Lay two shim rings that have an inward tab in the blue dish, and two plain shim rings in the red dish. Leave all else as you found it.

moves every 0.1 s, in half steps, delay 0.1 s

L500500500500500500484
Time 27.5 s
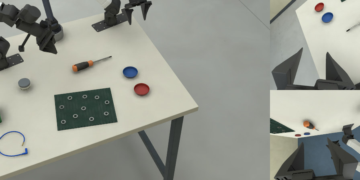C548 R423823607574566511474513596075 L514818654528572437414549518075

L503502496503506496500
L504502491509516491476
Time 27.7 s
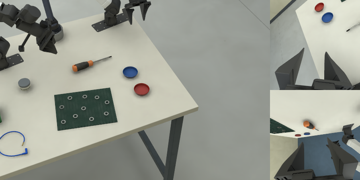C548 R423823607574566511474513596075 L514818654528572437415549518059

L510504479515530481500
L515504468519546472484
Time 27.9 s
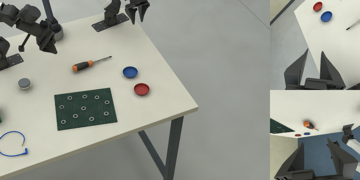C548 R423823607574566511474513596075 L515819653526574438417551525042

L521506449525560462500
L527508430530572453500
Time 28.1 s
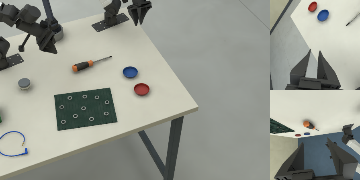C548 R423823607574566511474513596075 L516819650523575439428556541026

L525510408530580449500
L522514394529582447500
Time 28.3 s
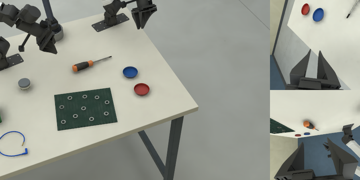C548 R423823607574566511474513596075 L519820643521578441450560562026

L512512384524580447500
L502512377521576449500
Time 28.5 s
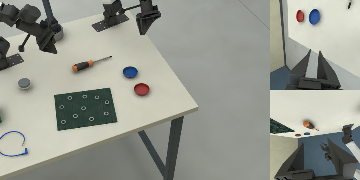C548 R423823607574566511474513596075 L520821633519580443480560577026

L489512375515572451500
L477512377513566455500
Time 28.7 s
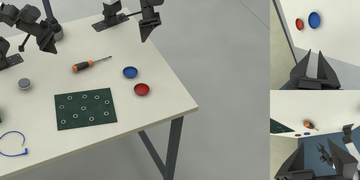C548 R423823607574566511474513596075 L521822621518580444510556582026

L465512381512560458500
L456512381510558459500
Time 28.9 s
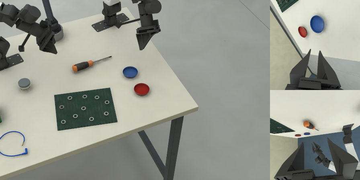C548 R423823607574566511474513596075 L518823609518580443535549580026

L447512384507556461500
L438512388506554463500
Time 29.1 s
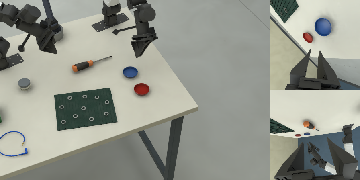C548 R423823607574566511474513596075 L514824598518580442555541573026

L430512394504550464500
L422512401502548465500
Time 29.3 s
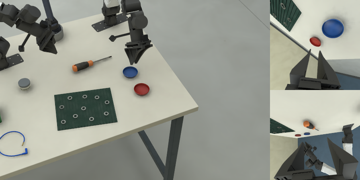C548 R423823607574566511474513596075 L508826588517579440571532562026

L414514407501546468500
L405514412501544468500
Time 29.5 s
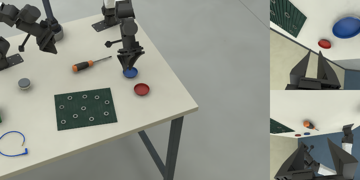C548 R423823607574566511474513596075 L501827579517577438583523551026

L406516423501540470500
L413514437498534474500
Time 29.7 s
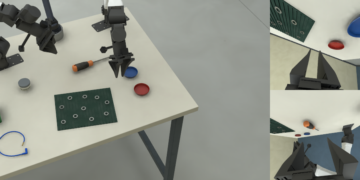C548 R423823607574566511474513596075 L492828571516576436591514539026

L428514452499526480500
L443516464499520485500
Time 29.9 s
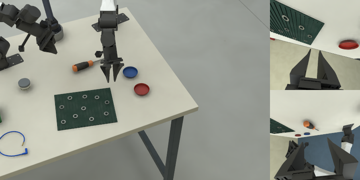C548 R423823607574566511474513596075 L484829565515574434596507529026

L458516472499514489500
L471518483499508494500
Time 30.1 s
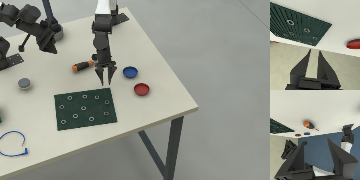C548 R423823607574566511474513596075 L479831562514573433597502523026

L481516490500504496500
L487514493
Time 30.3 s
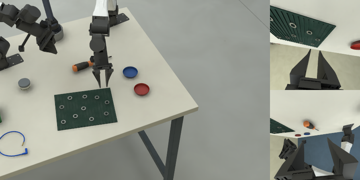C548 R423823607574566511474513596075 L477832561514573433598501521026

L493512495499502498500
hold
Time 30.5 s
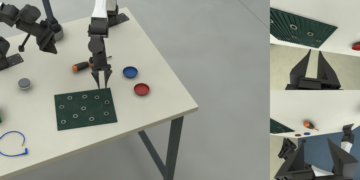C548 R423823607574566511474513596075 L476833561514573433598500520026

L497506499
hold
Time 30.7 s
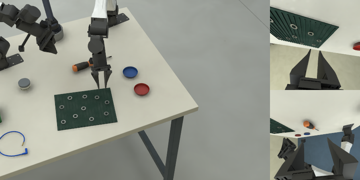C548 R423823607574566511474513596075 L476833560514572432598501520026

hold
L496510502
L491518500501504497500
L484528499500506496500
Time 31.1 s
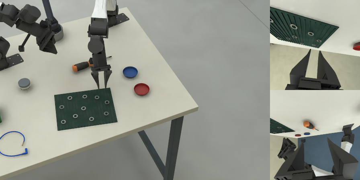C548 R423823607574566511474513596075 L476833560514572432598501520026

L481538498500506496500
L481542498
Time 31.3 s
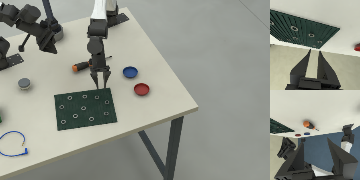C548 R423823607574566511474513596075 L475835560513572432598500518026

L486538498501502497500
L490530498
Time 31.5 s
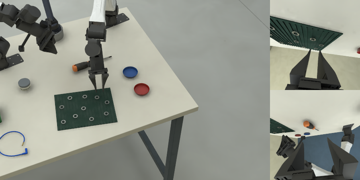C548 R423823607574566511474513596075 L473839560513572432599499517026

L492522497
L493518499
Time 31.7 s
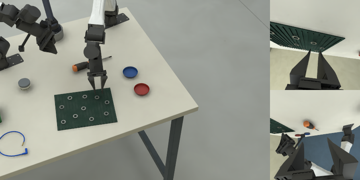C548 R423823607574566511474513596075 L472841560513572432599498517026

L496516500
hold
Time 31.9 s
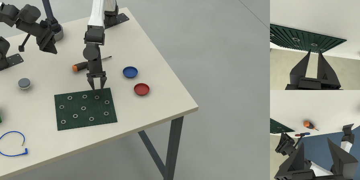C548 R423823607574566511474513596075 L471842559513572432599498517026

L498508501
hold
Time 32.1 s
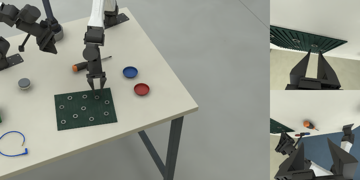C548 R423823607574566511474513596075 L471843559513572432599498516026

hold
L494512501
L489518501502500499500
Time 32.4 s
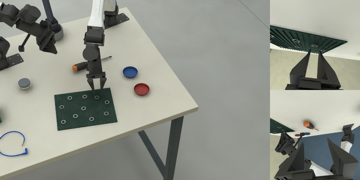C548 R423823607574566511474513596075 L471843559513572432599498516026

L490522503
L495526503
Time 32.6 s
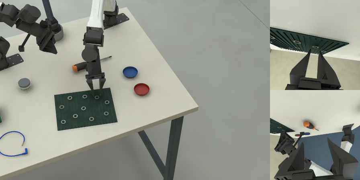C548 R423823607574566511474513596075 L470844559513572432599498516026

L499524503
L500520500
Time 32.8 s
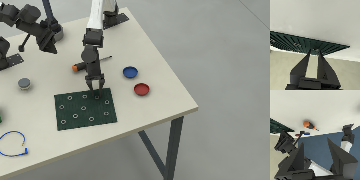C548 R423823607574566511474513596075 L470846559513572432599498516026

L498514501
L496514502500500500497
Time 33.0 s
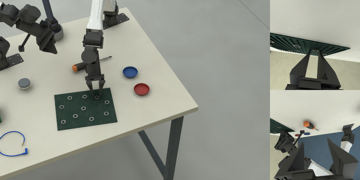C548 R423823607574566511474513596075 L470847559513572432599498516026

hold
L496518505503500501497
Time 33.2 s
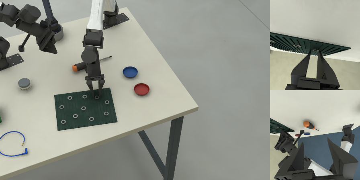C548 R423823607574566511474513596075 L470846559513571431599498516023

hold
L496516505504500500497
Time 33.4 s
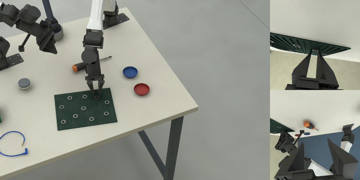C548 R423823607574566511474513596075 L470846559513571431599498516020

hold
hold
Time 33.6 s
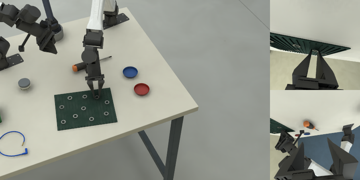C548 R423823607574566511474513596075 L470846559513571431599498516019

L497502504
L498488505
L506468508503500501496
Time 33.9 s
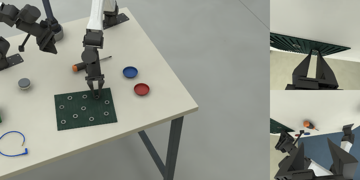C548 R423823607574566511474513596075 L470846559513572431599498516019

L512450514503500501509
L541446526
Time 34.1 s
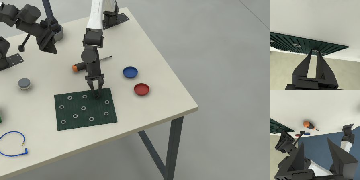C548 R423823607574566511474513596075 L471845560513573433599497517019

L570454540500500500500
L588470556
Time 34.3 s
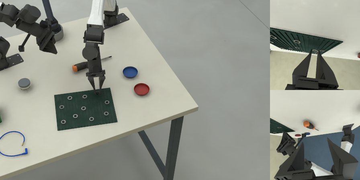C548 R423823607574566511474513596075 L473841562513574434599497516019

L586484566503500501500
L579494574505500502500
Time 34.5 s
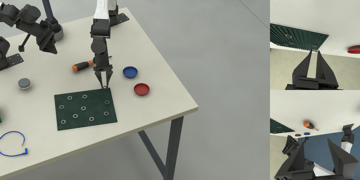C548 R423823607574566511474513596075 L482837567513574434599497517019

L574496579
L570498583503500501500
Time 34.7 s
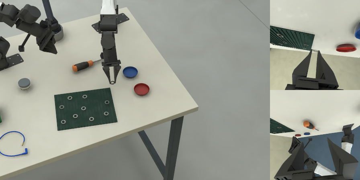C548 R423823607574566511474513596075 L489837574513575435599497517019

L566500583503500501500
L555506575
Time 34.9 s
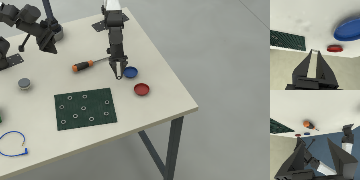C548 R423823607574566511474513596075 L496837581513576436599498517019

L544512563501502502500
L529522543
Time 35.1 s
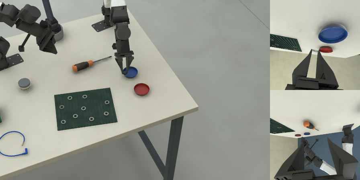C548 R423823607574566511474513596075 L502837589513576437598498517019

L520524526
L511518512
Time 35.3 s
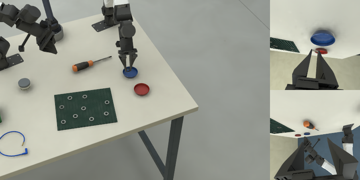C548 R423823607574566511474513596075 L505839594512577437599498517019

L505508506
L504504503
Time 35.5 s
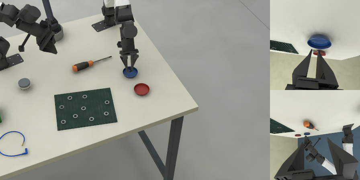C548 R423823607574566511474513596075 L506841595512577437599498517019

hold
hold
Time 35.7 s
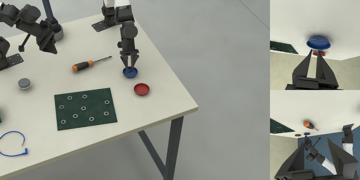C548 R423823607574566511474513596075 L506842595512577437599498517019

hold
L505508497
L509516495
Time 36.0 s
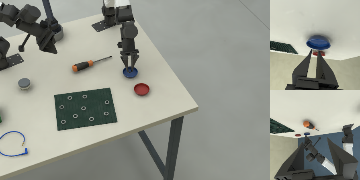C548 R423823607574566511474513596075 L506842595512577437599498517019

L510524497
L504528500
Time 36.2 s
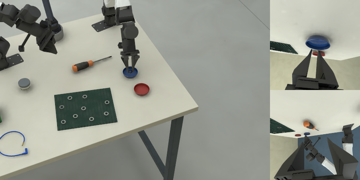C548 R423823607574566511474513596075 L507843595512576436599498517019

L503524501
L502518499
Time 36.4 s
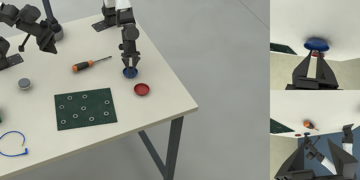C548 R423823607574566511474513596075 L508845594512576436599498517019

hold
L501506502
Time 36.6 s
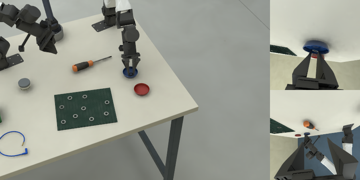C548 R423823607574566511474513596075 L508847594512576436599498517019

hold
hold
L501506502500500500510
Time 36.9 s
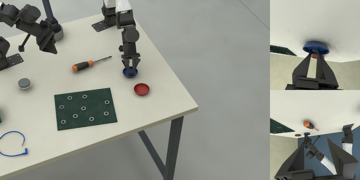C548 R423823607574566511474513596075 L508847594512576436599498517019

L501506502500500500507
hold
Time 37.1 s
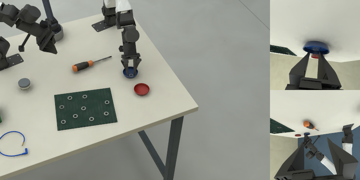C548 R423823607574566511474513596075 L508847594512576436599498517029

hold
L500498504
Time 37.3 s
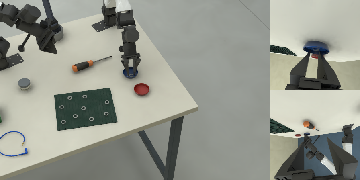C548 R423823607574566511474513596075 L508847594512576436599498517026

L500484504
L503466501
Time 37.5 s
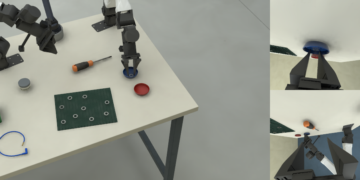C548 R423823607574566511474513596075 L508846594512576436599498517026

L501442488
L499436462
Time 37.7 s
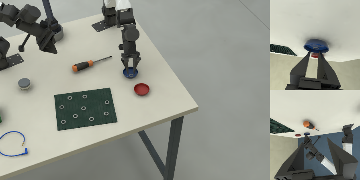C548 R423823607574566511474513596075 L507844595512577437599498516026

L496450430495500498500
L484468404
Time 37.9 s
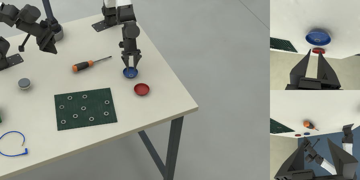C548 R423823607574566511474513596075 L508838591512576437599498517026

L477486395497500499500
L470496394497500499500
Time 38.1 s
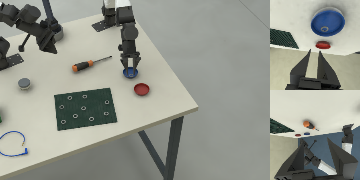C548 R423823607574566511474513596075 L506835581513575435599498516026

L466500396497500499500
L461502399497500499500
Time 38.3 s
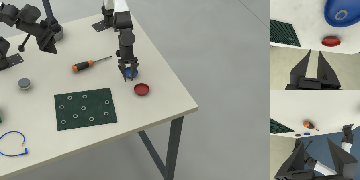C548 R423823607574566511474513596075 L504834570513574434599498517026

L454502398497500499500
L447504401497500499500
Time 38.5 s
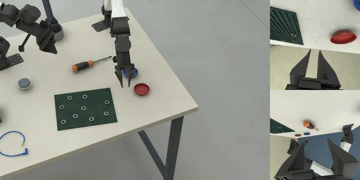C548 R423823607574566511474513596075 L500834560513573433599497517026

L440508405496500500500
L438514415
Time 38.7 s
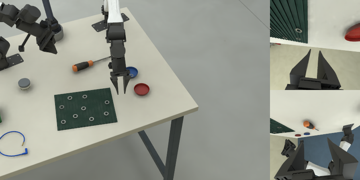C548 R423823607574566511474513596075 L495834551513572432599497517026

L439520430498500501500
L450528451
